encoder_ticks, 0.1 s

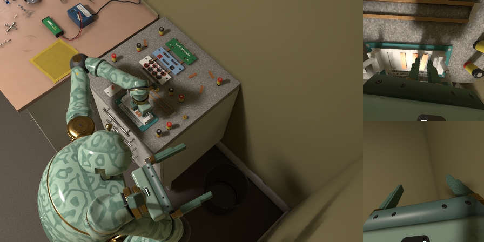R joints 169 10 -17 70 99 -165 -90, 349 -234 745, 99 3 10, 3 -100 -2, 110. L joints 108 78 -78 136 -125 119 25, 415 313 27, 0 0 -100, 12 -99 0, 19. Torso joints 123. Base. Camera 187 -447 1508, 22 39 -89, 90 -43 4
3975,2167,1859,2842,3176,173,1029,110,3275,2934,1157,3595,630,3403,2330,19,123,0,0,2048

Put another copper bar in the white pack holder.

3975,2167,1860,2842,3175,174,1028,110,3277,2933,1156,3593,631,3405,2318,8,123,0,0,2048
